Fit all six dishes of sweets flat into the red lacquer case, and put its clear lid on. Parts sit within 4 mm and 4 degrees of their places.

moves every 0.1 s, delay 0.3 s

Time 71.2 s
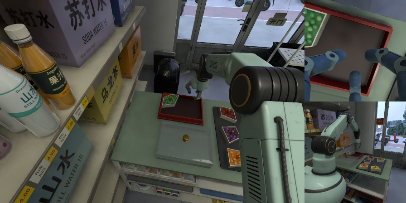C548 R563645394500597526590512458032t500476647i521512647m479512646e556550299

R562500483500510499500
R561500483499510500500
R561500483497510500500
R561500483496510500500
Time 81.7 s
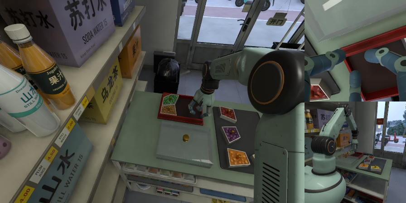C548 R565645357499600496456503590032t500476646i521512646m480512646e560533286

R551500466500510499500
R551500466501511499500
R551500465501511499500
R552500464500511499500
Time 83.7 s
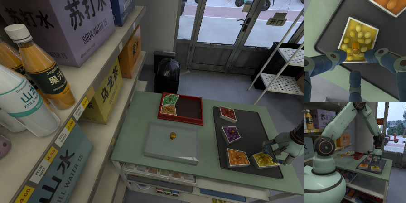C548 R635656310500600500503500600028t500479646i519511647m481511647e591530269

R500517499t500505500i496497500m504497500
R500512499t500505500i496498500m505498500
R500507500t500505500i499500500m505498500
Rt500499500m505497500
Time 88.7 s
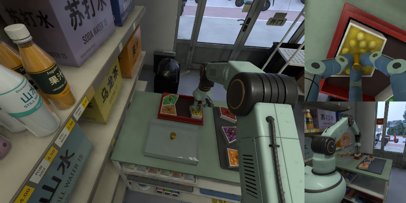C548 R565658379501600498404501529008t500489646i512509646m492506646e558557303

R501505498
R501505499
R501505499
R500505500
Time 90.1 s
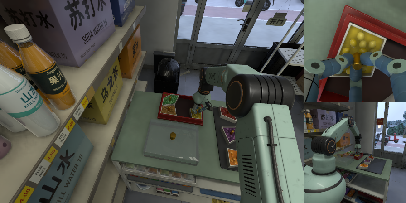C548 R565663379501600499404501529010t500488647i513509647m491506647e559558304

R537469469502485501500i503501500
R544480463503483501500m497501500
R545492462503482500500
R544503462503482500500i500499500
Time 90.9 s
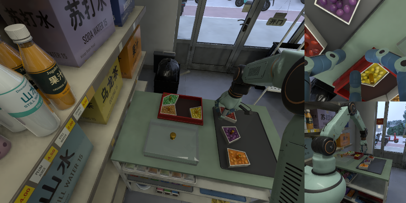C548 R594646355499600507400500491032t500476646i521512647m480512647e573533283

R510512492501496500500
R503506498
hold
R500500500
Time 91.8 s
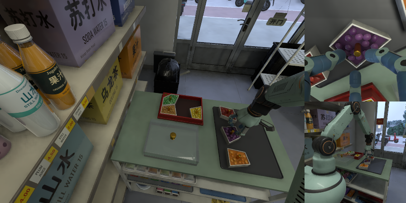C548 R607656344499599510404502472032t500476646i521512647m480512647e579534282

R498516502t500505500i495497500m505497500
R498518502t500505500i495497500m505497500
R499516501t500505500i495497500m505497500
R500512500t500505500i499500499m505497499
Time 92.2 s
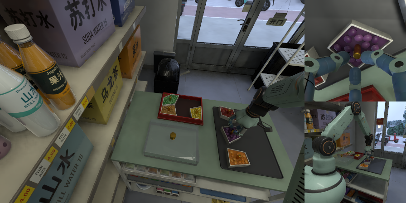C548 R607659345499600510404501472017t500483646i515508647m486508647e579536283

R500507500t500502499i497498498m503498498
R500504500t500504497i492495495m507496495
Rt500507496i489493494m511494493
Ri490494495m510494494
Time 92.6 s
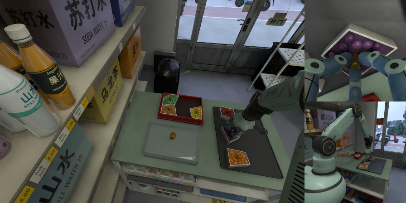C548 R606665345499599510404502472010t500488647i512507647m489506648e580539286

Ri490495495m510495495
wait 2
R500494500
R499485500
R497471504
R493461511500501500500
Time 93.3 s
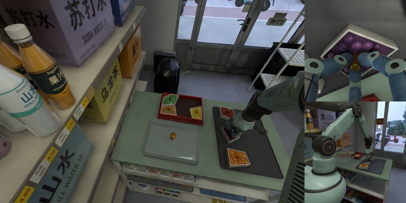C548 R606665346499599510404502472008t500488646i511506646m490506646e581540286

R483461524500503500500
R472469538499504500500
R465481548499505500500
R462494552500505500500
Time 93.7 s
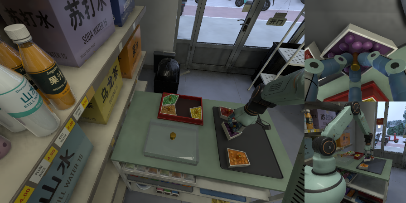C548 R605654348499599510404502473008t500488646i511506646m490506646e577534282

R461500553500505500500
R462501552500505501500
R461502553501506501500
R463504551501506501500
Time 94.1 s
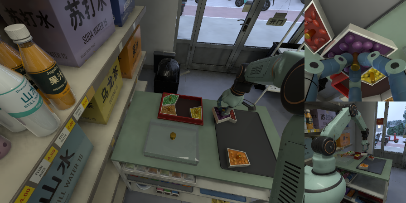C548 R590645367500600509402501480008t500488646i511506646m490506647e570539289

R469512544501504500500
R476519534501503500500
R486517519
R495512507
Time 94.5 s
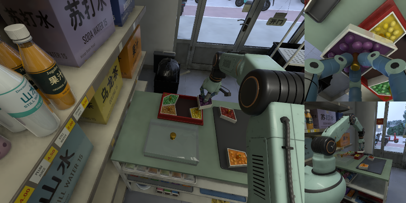C548 R573646389499600509401500488008t500488646i511506646m490506647e563556302

R500506502
hold
hold
hold
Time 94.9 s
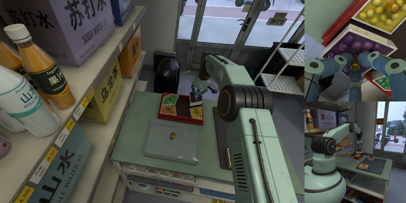C548 R566653399499600509400500491008t500488646i511506646m490506647e559571309

hold
R499501499
R498503498499499500500
R499504499
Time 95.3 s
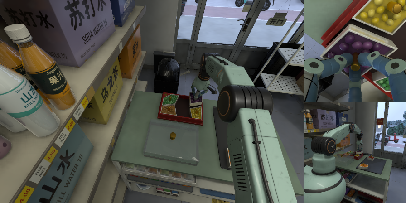C548 R566654399499600509400500491008t500488646i511506646m490506647e559572309

R500505500499500500500
R500505500
R500506500
R500506500
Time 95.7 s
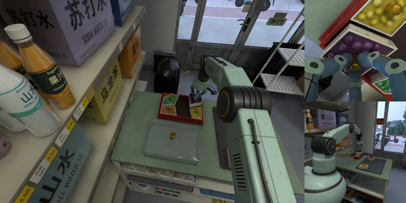C548 R565655399499600509400500490008t500488646i511506646m490506647e559572309

R501505500
R501505500
R501505500
R501505501t500507496i491495496m510496495
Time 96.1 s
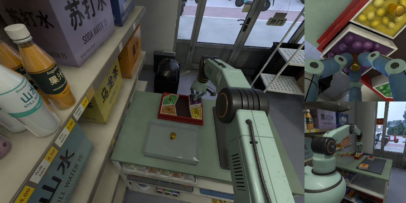C548 R565658399499600508400500490008t500488646i511506646m490506647e559575310

R502505501
R502505501
R501505501
R501505500
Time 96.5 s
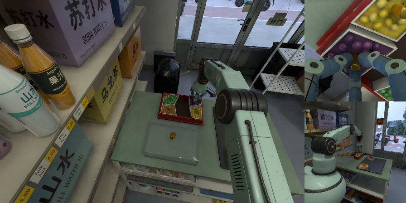C548 R566660399499600508400500490008t500488646i511506647m490506647e559576310

R500505500
hold
hold
hold
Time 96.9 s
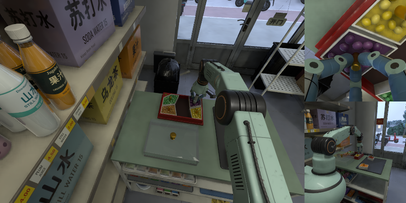C548 R567662399499600508400500491008t500488646i511507647m490506647e560578310

Rt500503499i495497498m505498498
R500498501t500501500i499500500m501500500
R500494500t500498500i502501500m498501500
R501487499t500496499i503502499m496502499
R503474494t500489499i509505499m490506499
R506465486500502500500t500490500m491505500
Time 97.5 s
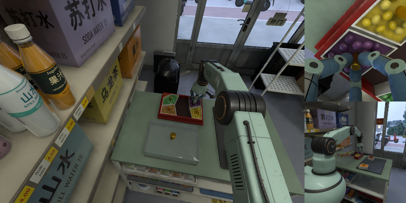C548 R566663399499600508400500490010t500487646i512507647m490507647e560578310

R511465472499504499500t500494501i506503500
R516472459498506499500
R521483448499507498500
R524494442499508498500
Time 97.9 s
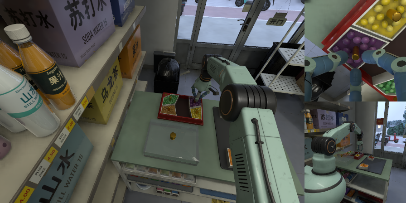C548 R568652396499600509400500492027t500478646i519511646m482511646e560567307

R524499440498508498500
R524500440498508498500
R525500439498509498500
R524500439498509498500
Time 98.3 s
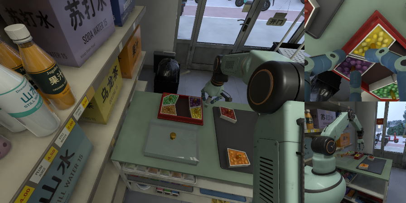C548 R577644375502600508400502502032t500476647i521512647m480512647e563543294

R524500439498509498500
R524501441498508498500
R524504442498508498500
R523508444498508498500
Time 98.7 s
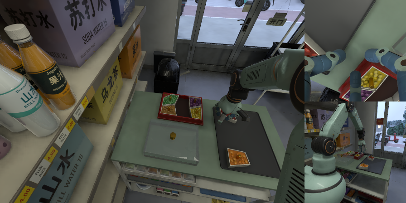C548 R588644349506600506401505515032t500476647i521512647m480512647e566528279

R519517454499507498500
R514524465499505498500
R508522478499503499500
R504514490
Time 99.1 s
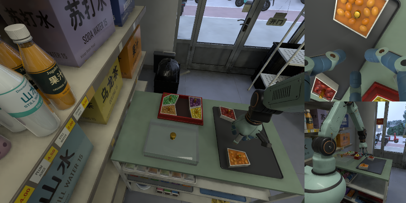C548 R599646323509599504404508527032t500476647i521512647m480512647e569520267

R502506497
R500502499
hold
hold
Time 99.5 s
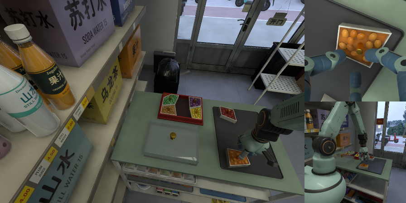C548 R603655312511599503406509532032t500476647i521512647m480512647e572521268

R500502501t500505500i496498500m504497500
R500505501
R499511501t500505500i496498500m504497500
R498516501t500505500i495498500m504497500
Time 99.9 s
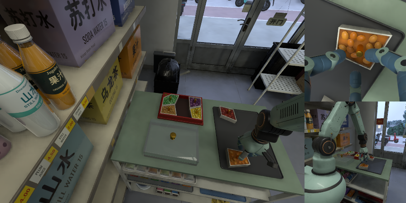C548 R603656312511599503406510532031t500477647i521512647m480512647e573521268

R499518501t500505500i496498500m504497500
R500517501t500505500i496498500m505498500
R500511500t500505500i496497500m505498500
R500506500t500505500i499500500m505498500
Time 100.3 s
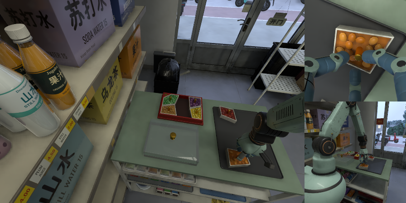C548 R602661312511599502406510532019t500484647i516509647m485509647e575525273

R500503500t500505500m505497500
Rt500502499i496498498m503498498
Rt500504497i491494495m507496495
hold
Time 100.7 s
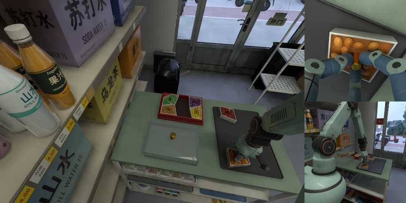C548 R603665313511599502406510532011t500489647i513508647m489507647e576527275

Ri492495496
hold
R500498500t500505498
R500493500
R499485501t500505497i492496496m507497496
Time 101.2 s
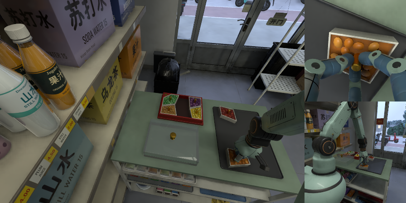C548 R603666313511599502406510532009t500489646i513507646m490506646e576527275

R497473504500499500500i491496496
R494462509500496499500t500506497i491495496m508497496
R488461520499491500500i490494495m509497495
R481467532499485500500
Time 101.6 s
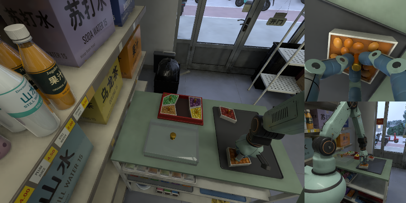C548 R602663313511599503406510532008t500489646i513507646m490506646e575525273

R474481544500480500500t500506497
R470493552500476500500
R468500554499475501500
R467501556500475501500
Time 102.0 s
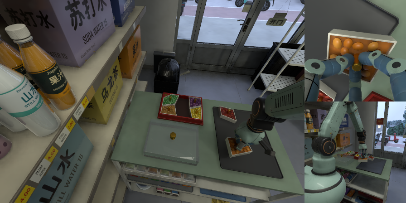C548 R597647321511599503402510519008t500490646i513507646m490506646e568519267

R467501556500475501500
R467500556500474501500
R467500556500474501500
R467501555501475501500
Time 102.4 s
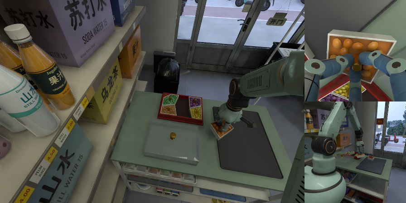C548 R583645345509599506402510482008t500490646i513507646m490506646e563526277

R467501556501475501500
R467501556500475501500
R468502554500476501500
R471505550501478501500
